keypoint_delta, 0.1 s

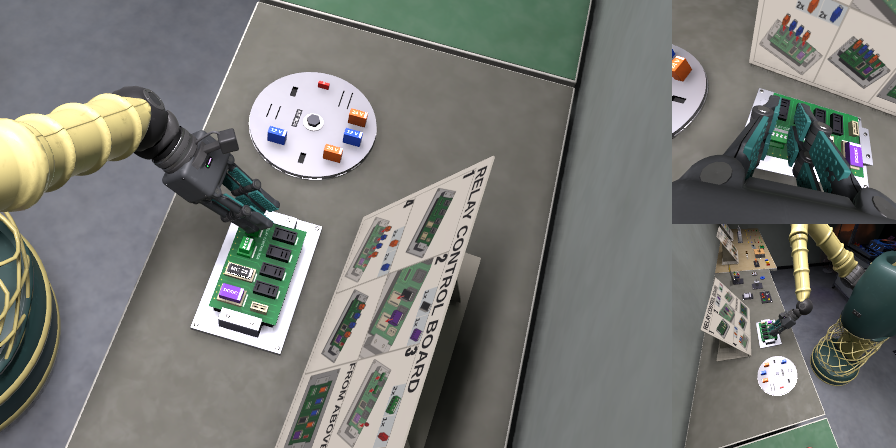R -13 1213 698, 72 66 -21, -27 0 -96, 20. Camera 1296, 7 87 49, 100 -8 0

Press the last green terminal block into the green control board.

R501502500497500488503501511
